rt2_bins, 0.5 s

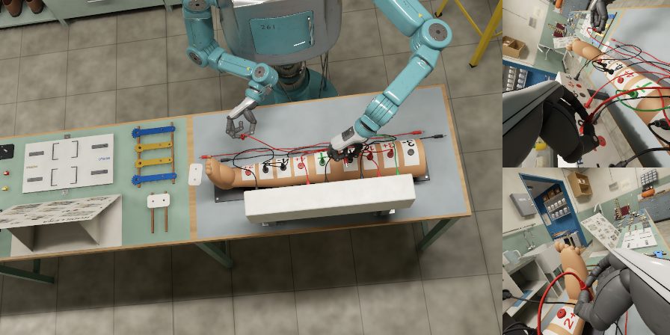R 422 -174 191, 90 2 -44, 5 -100 6, 1, tips 17 35 106, 18 57 108, 7 45 65. L 563 139 274, 39 2 -92, -5 100 -1, 1, tips 18 -35 106, 19 -57 107, 6 -45 63. Base. Camera 1070 14 1808, -32 -10 -94, 8 99 -13

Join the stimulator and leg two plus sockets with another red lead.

0 134 129 127 137 119 120 255 128 128 128 128 128 128 128 128 128 136 124 129 128 129 119 255 128 130 130 127 126 129 128 128 128 128 128 128
